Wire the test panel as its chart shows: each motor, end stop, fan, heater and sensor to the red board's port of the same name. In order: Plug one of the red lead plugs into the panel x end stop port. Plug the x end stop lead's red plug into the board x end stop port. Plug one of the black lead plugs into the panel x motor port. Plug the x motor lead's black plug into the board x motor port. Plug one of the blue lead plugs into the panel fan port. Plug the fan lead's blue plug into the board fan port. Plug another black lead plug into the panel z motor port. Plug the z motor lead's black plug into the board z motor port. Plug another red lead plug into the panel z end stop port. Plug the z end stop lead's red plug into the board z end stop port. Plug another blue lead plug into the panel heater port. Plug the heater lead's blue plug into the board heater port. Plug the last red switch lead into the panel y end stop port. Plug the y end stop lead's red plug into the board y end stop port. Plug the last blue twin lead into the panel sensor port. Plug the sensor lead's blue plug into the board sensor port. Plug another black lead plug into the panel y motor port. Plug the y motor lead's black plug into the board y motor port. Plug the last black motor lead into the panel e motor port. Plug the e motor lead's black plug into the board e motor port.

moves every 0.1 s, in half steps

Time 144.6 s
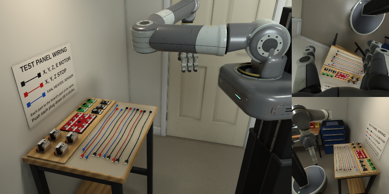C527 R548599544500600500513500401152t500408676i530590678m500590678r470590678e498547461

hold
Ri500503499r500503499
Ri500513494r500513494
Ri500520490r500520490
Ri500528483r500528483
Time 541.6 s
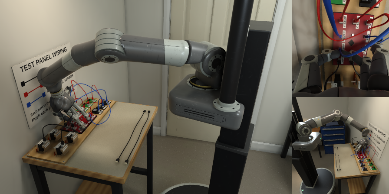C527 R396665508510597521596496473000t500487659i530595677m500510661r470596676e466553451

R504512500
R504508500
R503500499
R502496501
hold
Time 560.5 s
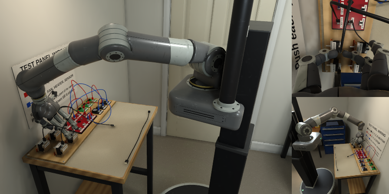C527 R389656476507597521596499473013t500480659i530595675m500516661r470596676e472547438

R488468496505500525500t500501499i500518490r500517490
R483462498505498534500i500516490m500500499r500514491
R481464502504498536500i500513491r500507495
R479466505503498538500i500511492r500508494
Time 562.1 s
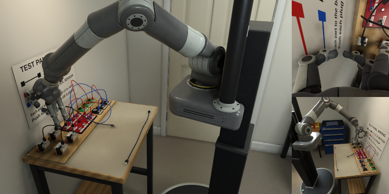C527 R377628477449583524580556478012t500481658i530622660m500517660r470624657e491519429

R512410499496498495500
R523406498494498490500
R543418500490498479500e535448525
R564436499487500473500
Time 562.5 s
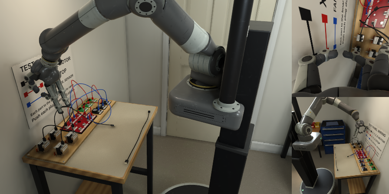C527 R383609477455587519585548477012t500481658i530622660m500517660r470625657e499509431

R578464506484512474500
R587492506483522476500
R588512507484526478500
R592518509484526478500
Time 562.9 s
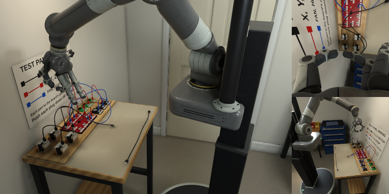C527 R399605478470595513587532463012t500481658i530622660m500517660r470625657e505501435

R596520511484526478500
R593520512483528480500
R590524513483528480500
R588530516483526480500
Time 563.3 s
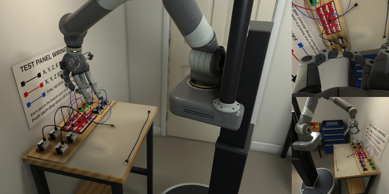C527 R422610480488599505580513441012t500481658i530622660m500517660r470625657e510497438

R580538523484528492500
R570546529485530503500
R563550535486532509500
R559554537487532511500
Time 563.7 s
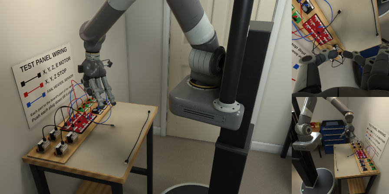C527 R438619485487599496564505424012t500481658i530622660m500517660r470625657e513493444

R558556536487530511500
R558554536487530511500
R557554538487532511500
R557554538488532514500
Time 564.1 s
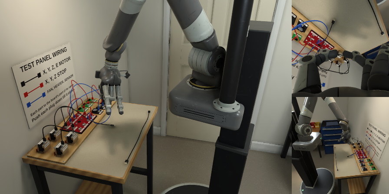C527 R450631493476597491544502410012t500481658i530622660m500517660r470625657e512490454

R556556536488530514500
R552556534488528510500
R535550529492522498500
R515540519497516485500
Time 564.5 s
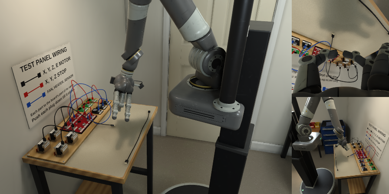C527 R460643501469594489524497403012t500481658i530622660m500517660r470625657e504493464

R503534511500510473500
R499530511501506467500
R495528511503504463500
R491528509503504463500
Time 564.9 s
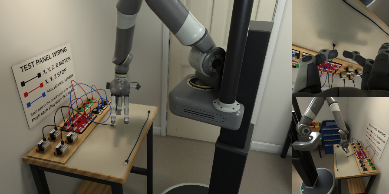C527 R461650503490599490517492402012t500481658i530622660m500517660r470625657e494502458

R492530507503504463500
R492532507503504463500
R491532509503504463500
R491532509503504463500
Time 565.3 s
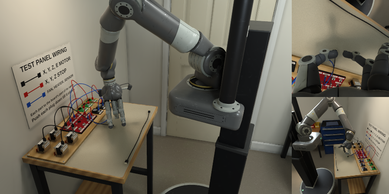C527 R460657505518598492512490401012t500481658i530622660m500517660r470625657e482517452

R491532509502504465500
R492530507502504465500
R494528508502504470500
R496522507501502476500
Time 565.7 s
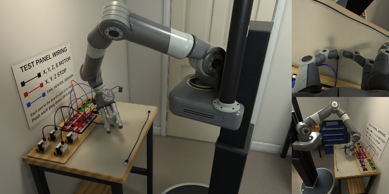C527 R458664506542590493506489401012t500481658i530622660m500517660r470625657e472534453

R498512504500502487500
hold
R500500500
hold
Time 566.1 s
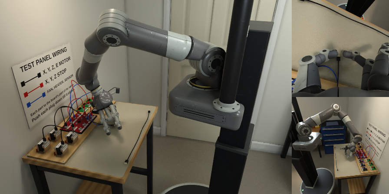C527 R458665507548588493505489401012t500481658i530622660m500517660r470625657e470538454

R499502502
R499510511
R494520520
R481520519
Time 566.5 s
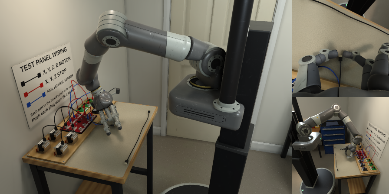C527 R458667509548588492505489401012t500481658i530622660m500517660r470625657e469540456

R469516513
R470512505
R480510499
R490510493
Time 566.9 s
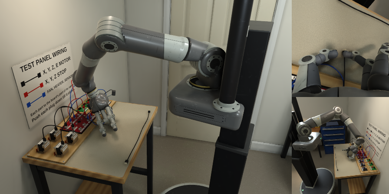C527 R452670511548588492505489401012t500481658i530622660m500517660r470625657e467545459

R497512487
R501510480
R501506476
R500506478
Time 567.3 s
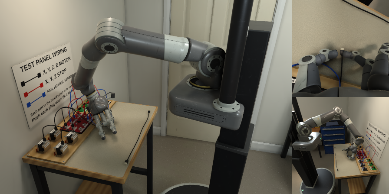C527 R452672507547588492505489401012t500481658i530622660m500516659r470625657e467545456

R501510485m500500501
R501508494
hold
hold
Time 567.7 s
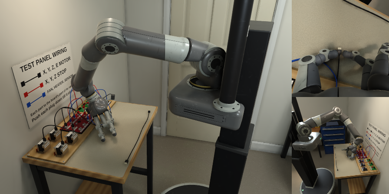C527 R452673505547588493505489401012t500481658i530622660m500516660r470625657e467546455

R499504497t500505501i500503497m500495500
R496504498
Rt500505500m500495499
Rt500504500m500494500
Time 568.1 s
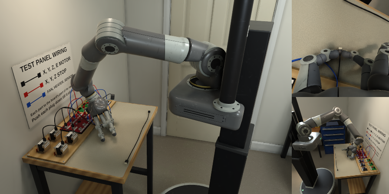C527 R451673505547588493505489401006t500484658i530621660m500513661r470625657e467546455

Rt500501499i500502498m500497498r500498502
Ri500499500m500496498r500494505
Rt500502498i500498501m500495497r500493506
Ri500499501r500494505
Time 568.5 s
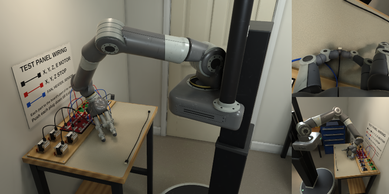C527 R451673505547588493505489401005t500483658i530615665m500512660r470619662e467546455

R499504497t500503499i500501499m500496498r500494505
hold
hold
R499496497t500506498i500498501m500492496r500498501
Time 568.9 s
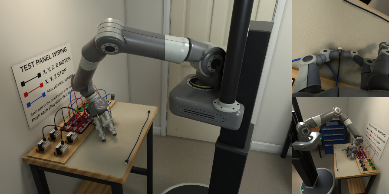C527 R451673505547588492505489401005t500483658i530617663m500512660r470617664e467546455

R499488497t500508496i500495504m500487493r500498502
R500478500t500508496i500493505r500496503
R501472503t500509495i500492505m500486492r500493505
R501474503t500506497i500493504m500490495
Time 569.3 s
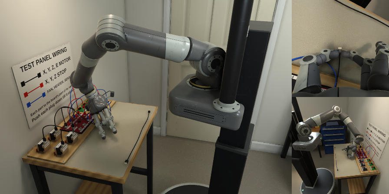C527 R451668505547588492505489401005t500484658i530608669m500512660r470611668e468543455

R500482500i500492505r500494504
Ri500492505r500494504
R500498500i500492504r500494503
hold
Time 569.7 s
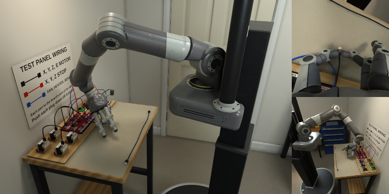C527 R451667505547588492505489401005t500483659i530600674m500512661r470605672e469541455

hold
R504472497500494509500t500507496i500496501r500495502
R507442495500488518500r500494503
R513420493502484523500i500498501m500489494r500494503
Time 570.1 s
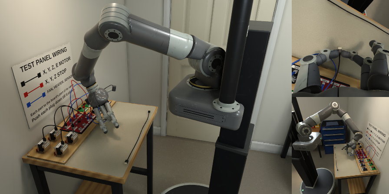C527 R452659504540592495512490401005t500484659i530594676m500512661r470598675e472533452

R515414492501482528500m500490494r500495502
R514418491499480529500m500489494r500497501
R514426491496478525500t500508495m500487493
R512436490493476523500t500510494m500485491
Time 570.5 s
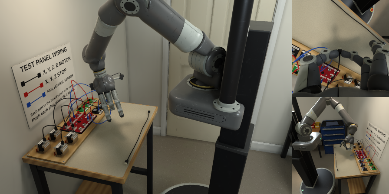C527 R454641502520598498529493405004t500483659i530595676m500511661r470594676e488512446

R508442488491476522500t500511494m500484490
R508446488491476522500t500512493m500482489
R505450489491476522500t500513492m500480487
R498464490492476520500
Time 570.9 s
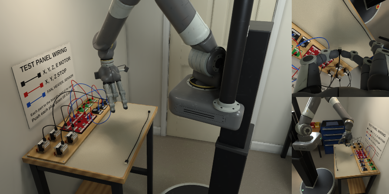C527 R455630500503600494548493412004t500484659i530595676m500512661r470594676e503496451

R487480491492474520500
R468506488488472519500
R453528487486472515500
R440546489484472514500
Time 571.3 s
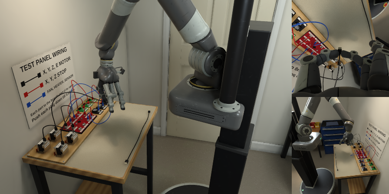C527 R447633497492598484566493425004t500484659i530595676m500511661r470594676e504494458

R436554489484472514500
R436556489486472515500
R436556489485472517500
R435556491483472516500
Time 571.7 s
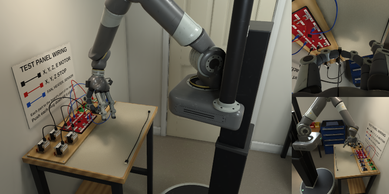C527 R433645494487595471581494442004t500484659i530595676m500511661r470594676e490504467

R437554497483472516500
R439552509484470514500
R444546525486470511500
R452538536487474507500
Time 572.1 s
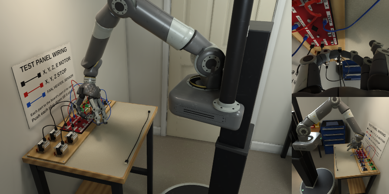C527 R420655497488590458593495463004t500484659i530595676m500511661r470594676e478518479

R462530539488478505500e465562550
R475520527491486504500
R486514518496492503500t500512493i500499500m500482489
R494506508499496502500t500511494m500484491r500499500
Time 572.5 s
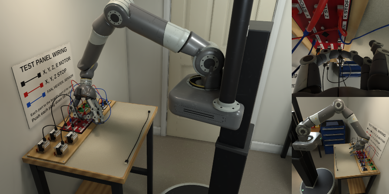C527 R415659503491588453596496473004t500484659i530594676m500511661r470594676e473528487

R498502504t500507496i500498501m500489494r500498501
Rr500499500
Ri500501500
Ri500501500r500501500
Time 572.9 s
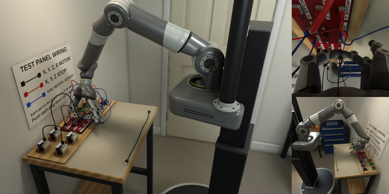C527 R415659503490588453596496473004t500484659i530594677m500511661r470593676e473529488

hold
hold
hold
hold
R501508503
